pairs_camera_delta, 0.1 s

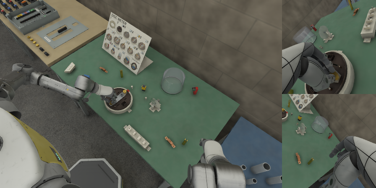R 246 251 709, -1 54 84, 23 -82 52, 54, tips 11 2 134, 16 99 135, 7 47 80, -11 43 71. L -197 46 1119, 6 53 85, -99 13 -1, 2, tips 17 -41 132, 25 -61 134, 6 -59 134, -11 -59 131. Base. Camera 1044, 1 -54 -84

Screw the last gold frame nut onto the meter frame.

R: position x=+1 y=+0 z=+1 rotation rx=-0.1 ry=+0.0 rz=+0.0 grip=+1 thumb thumb_x=+0 thumb_y=+0 thumb_z=+0 index index_x=+0 index_y=+0 index_z=+0 middle middle_x=+0 middle_y=+0 middle_z=+0 ring ring_x=+0 ring_y=+0 ring_z=-1 | L: position x=+0 y=+7 z=+10 rotation rx=-0.2 ry=-0.3 rz=+0.1 grip=-2 thumb thumb_x=+3 thumb_y=-27 thumb_z=-13 index index_x=-3 index_y=+15 index_z=-7 middle middle_x=+0 middle_y=+7 middle_z=-3 ring ring_x=+0 ring_y=+0 ring_z=+0 | base forward=+0 left=+0 turn_left=+0.0
